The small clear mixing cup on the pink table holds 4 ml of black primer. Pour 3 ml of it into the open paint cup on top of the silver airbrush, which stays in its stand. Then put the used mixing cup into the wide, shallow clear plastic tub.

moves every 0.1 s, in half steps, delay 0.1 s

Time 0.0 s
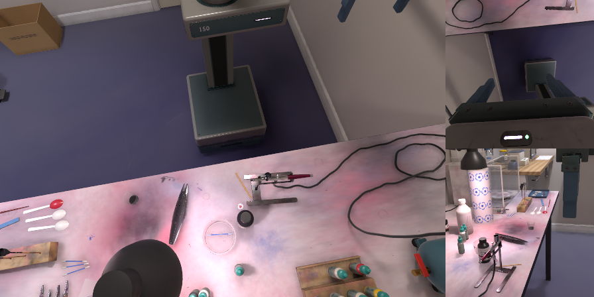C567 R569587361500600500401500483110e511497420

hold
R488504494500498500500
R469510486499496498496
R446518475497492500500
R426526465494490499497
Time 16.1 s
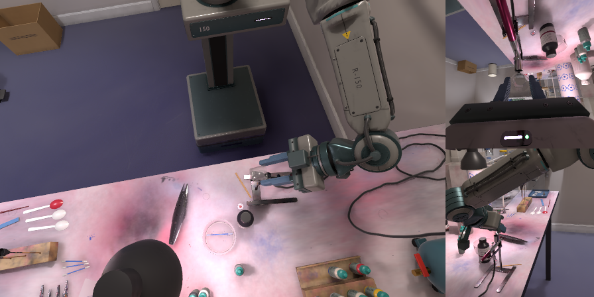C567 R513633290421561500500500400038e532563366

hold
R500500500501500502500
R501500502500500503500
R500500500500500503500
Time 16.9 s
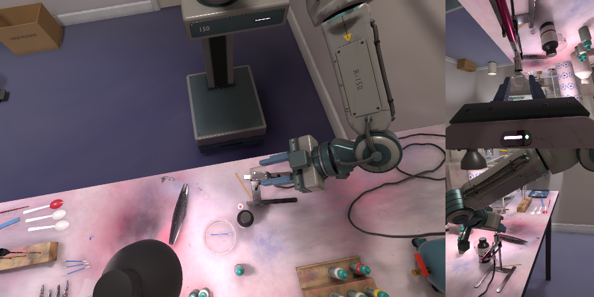C567 R513633290419559500500500400038e533565366

R500500500
hold
R500498500501500502500
R500500500
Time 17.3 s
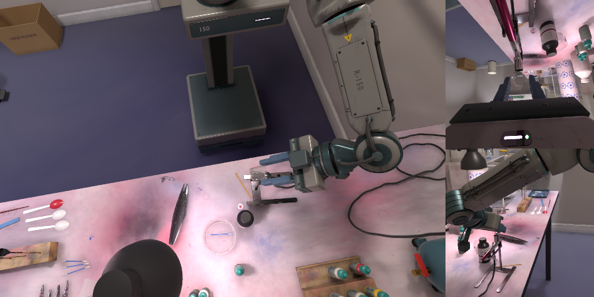C567 R513633290419558500500500400038e533565366

R500500500500500503500
hold
hold
R500500500501500502500
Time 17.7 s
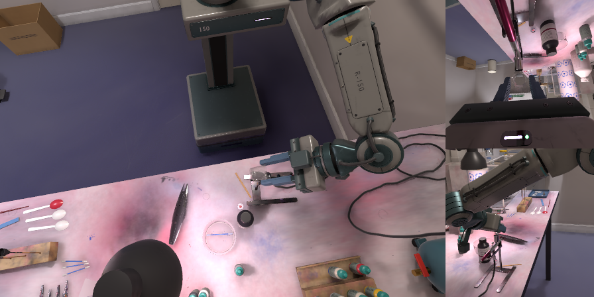C567 R514633290418557500500500400038e534566366

R500500500500500503500
hold
hold
R498500501501500502500
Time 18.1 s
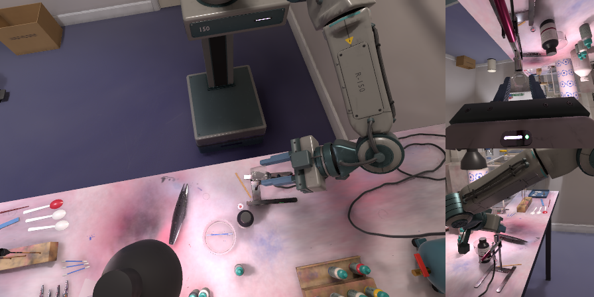C567 R514633290417556500500500400038e534567366

hold
R500500500500500503500
hold
R500500500500500503500
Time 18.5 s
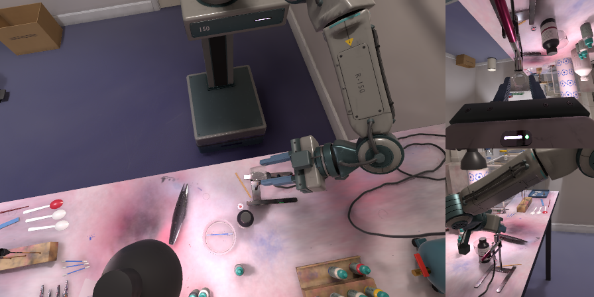C567 R514633290416555500500500400038e534567366

hold
hold
R500498500500500503500
hold
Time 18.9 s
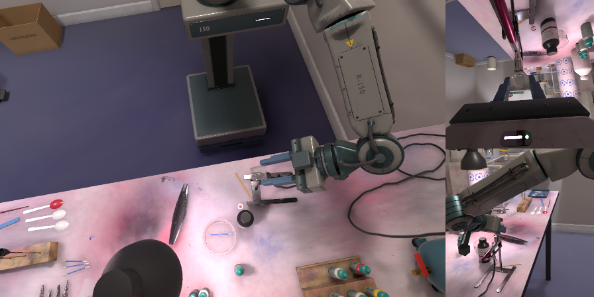C567 R514633290415553500500500400038e535568366

hold
hold
hold
hold
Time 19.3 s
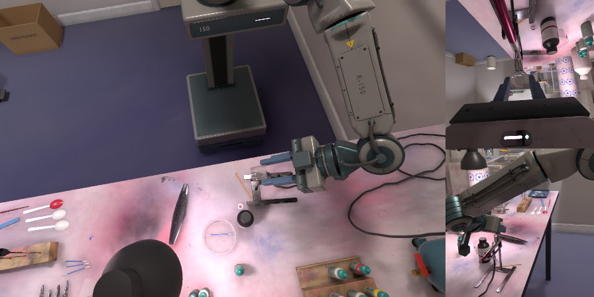C567 R514633290415553500500500400038e535569366

hold
R500500500500500497500
R500500500501500492500
R497500500500500487500
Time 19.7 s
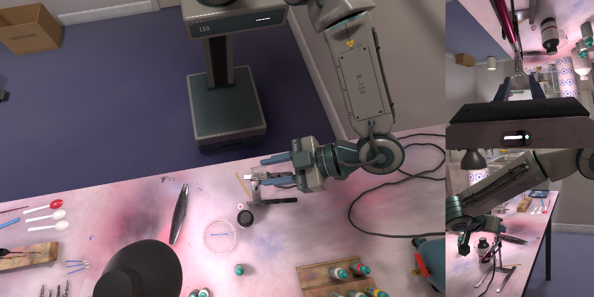C567 R514633290416554500500500400038e535568366

R497500500500500483500
R498502501500500477500
R498498501500500473500
R498498501498500471500
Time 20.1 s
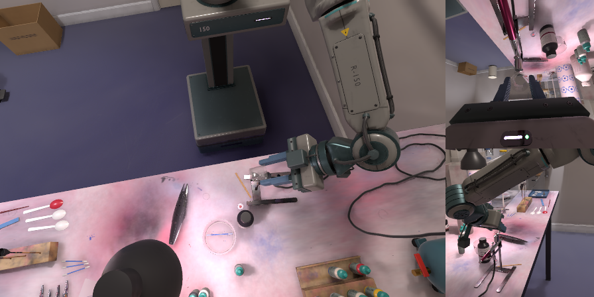C567 R513633290427568500500500400038e530558366

R498498501500500473500
R498498501499500476500
R497498500500500480500
hold
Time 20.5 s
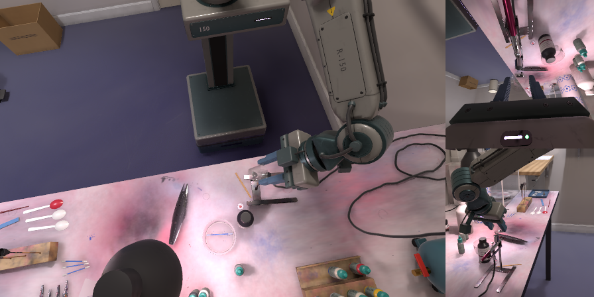C567 R513633290439579500500500400038e525551367

R500498500499500496500
R503500500
hold
hold
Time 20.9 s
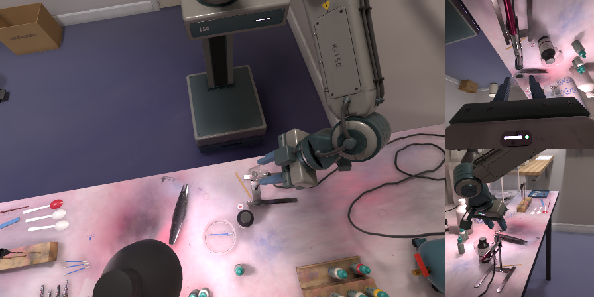C567 R513632290441581500500500400038e523549367

hold
hold
hold
hold
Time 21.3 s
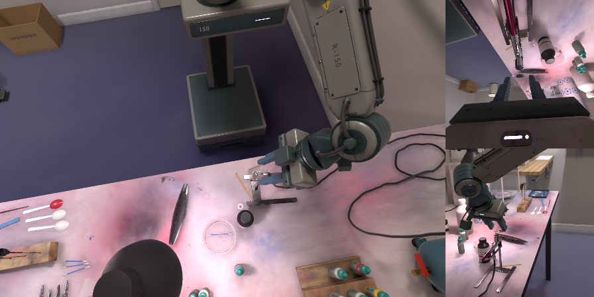C567 R513632290441581500500500400038e523549367

hold
hold
hold
hold
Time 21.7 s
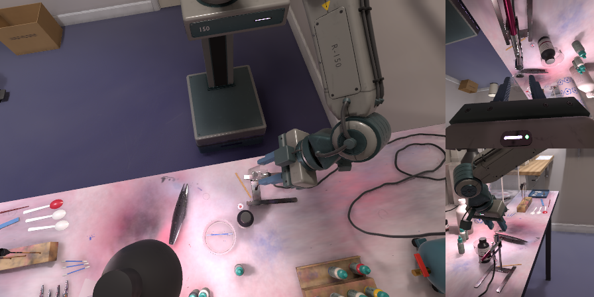C567 R513632290441581500500500400038e523549367

R491498494501506494500
R482494489501512484500
R472492483499518478500
R470492480497522472500
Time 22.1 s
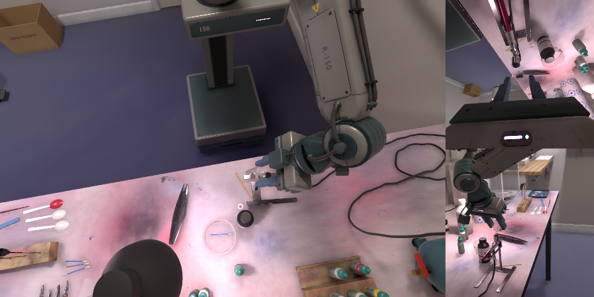C567 R509631288449586504492500400038e518549365

R469492476496522471500
R468492474496522471500
R469496476494524472500
R471498474492526473500
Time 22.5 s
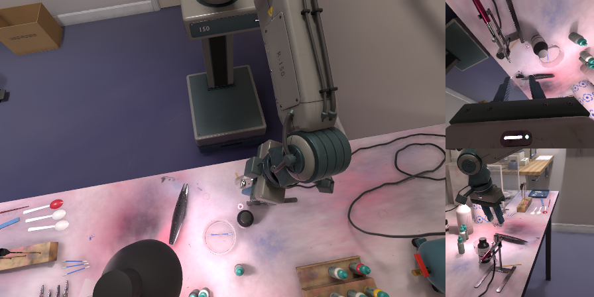C567 R504630283468594508477500403038e508549362

R472500473491526474500
R472502473491526474500
R474504472489526476500
R476506471488526477500
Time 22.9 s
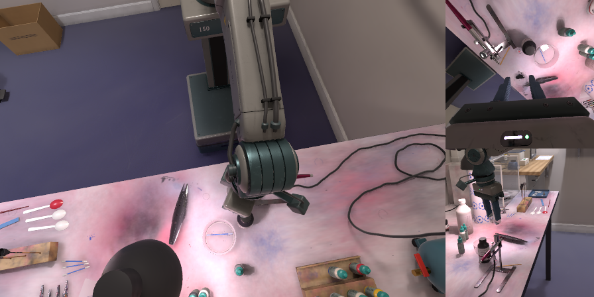C567 R497631277488599506458500409038e497550359

R477508470486528478500
R479512468487528480500
R480516467486528481500
R482522466485530484500
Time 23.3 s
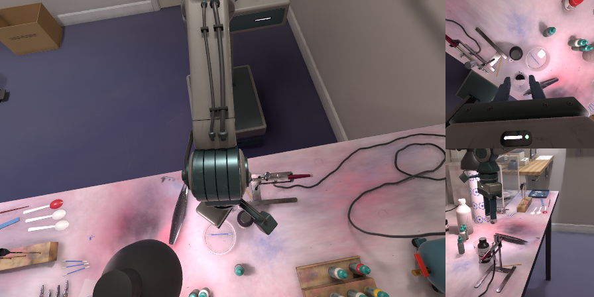C567 R492633270506600495438500421038e487553358

R484526465485530484500
R485530464484528485500
R485538464485528486500
R490546463486526488500
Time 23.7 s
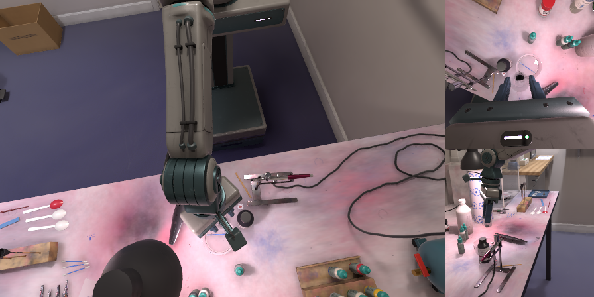C567 R489640262515597482422500437038e482557356

R493556460486522491500
R494562462488520494500
R496554471492514496500
R498540481495508496500
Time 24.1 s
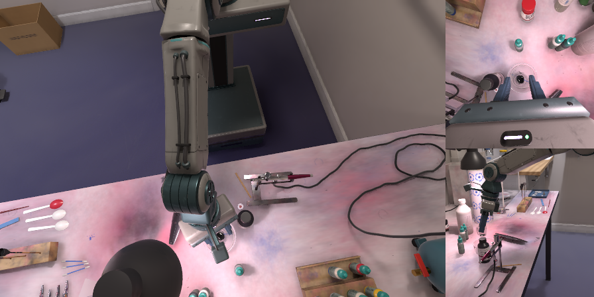C567 R488651255517595473414500448038e481565354

R500520490
hold
hold
hold
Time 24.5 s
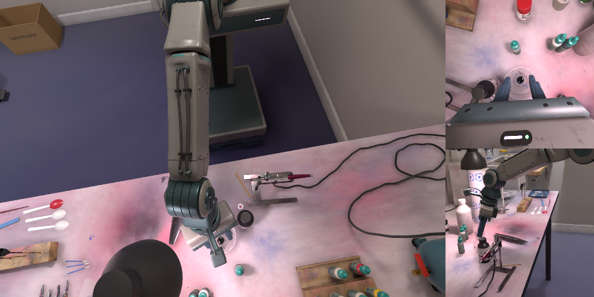C567 R488655253517594471413500450038e480571353

hold
hold
hold
hold
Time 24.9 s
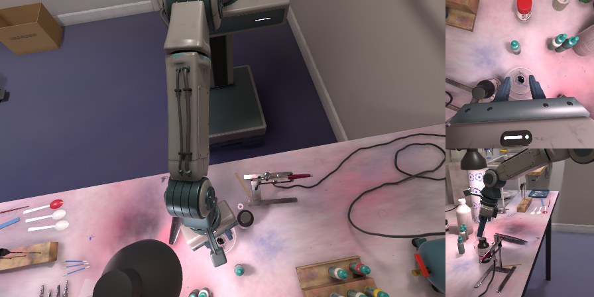C567 R488655253517594471413500450038e480571353

hold
hold
hold
hold
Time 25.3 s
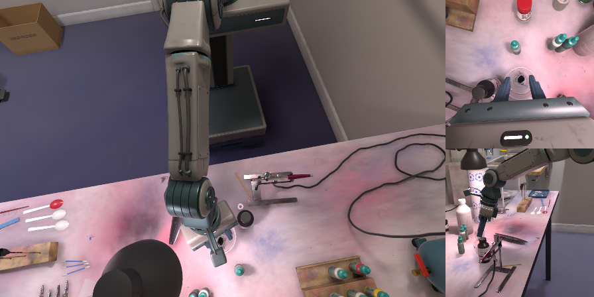C567 R488655253517594471413500450038e480571353

hold
hold
hold
R500520500
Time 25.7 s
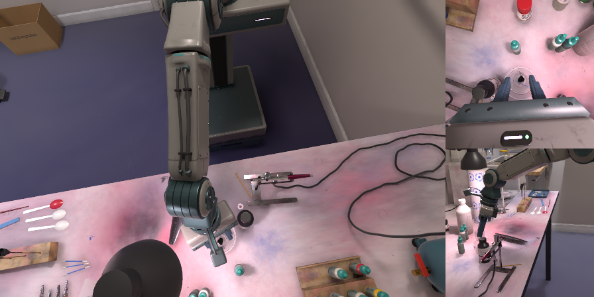C567 R488655253517594471413500450038e480571353

R500542500
R500550500
R499544498
R500532500
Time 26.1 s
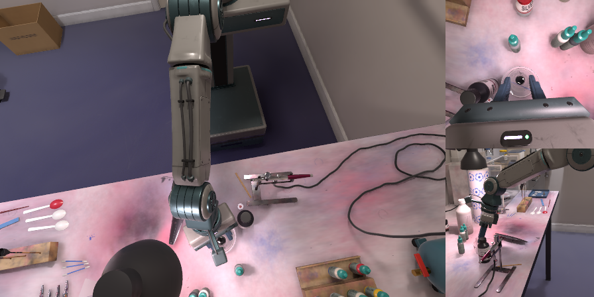C567 R488664253517594471413500450038e480578352

R500520500
R500510500
R500502500500500500506
hold
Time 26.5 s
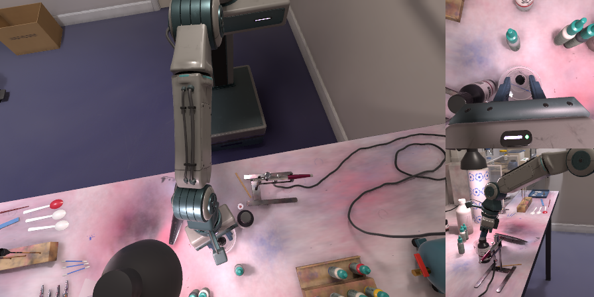C567 R488667253517594471413500450041e481581352

hold
R500500500
hold
hold
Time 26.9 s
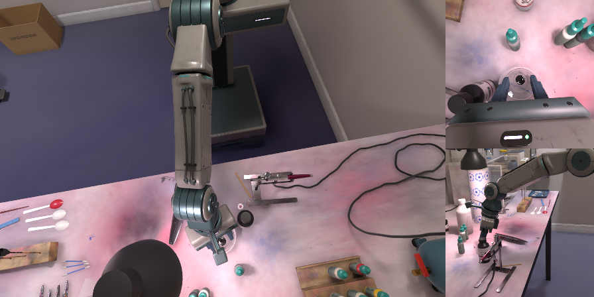C567 R488667253517594471413500450044e481581352

hold
hold
hold
R500476500
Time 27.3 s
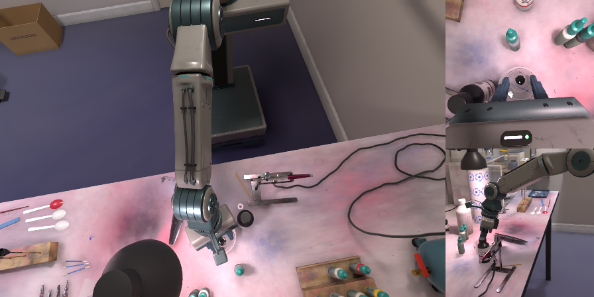C567 R488667253517594471413500450044e481581352

R498452501
R495438506
R494436515
R486434528
